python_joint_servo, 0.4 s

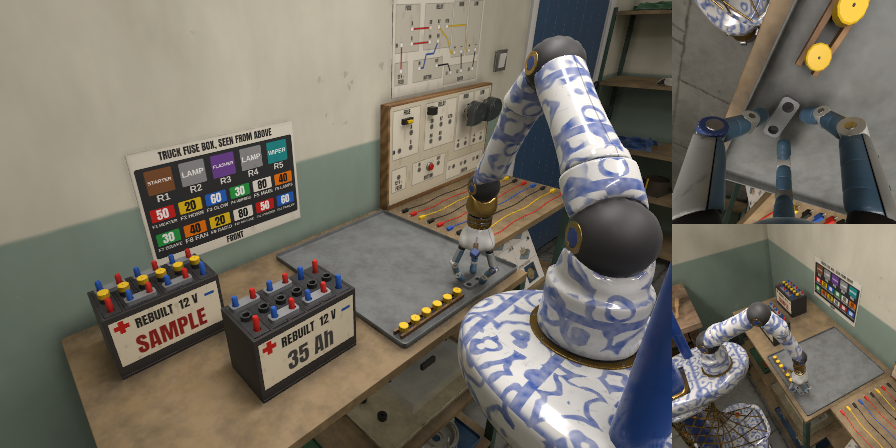R joints 43 48 10 111 -19 22 -19, 410 -239 33, 0 1 -100, 100 1 0, 42, tips 0 -29 147, 25 15 147, -25 14 146. Torso joints 592. Base. Camera -104 615 666, 71 -55 -45, -63 -77 -4
arm.servo_j([0.748, 0.840, 0.177, 1.940, -0.332, 0.391, -0.329])
arm.gripper.move(0.042)
arm.move_thumb(0.000, -0.029, 0.147)
arm.move_index(0.025, 0.015, 0.147)
arm.move_middle(-0.025, 0.014, 0.146)
torso.move(0.592)
base.move(0.000, 0.000, 0.000)

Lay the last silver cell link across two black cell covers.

arm.servo_j([0.738, 0.878, 0.163, 1.927, -0.339, 0.362, -0.324])
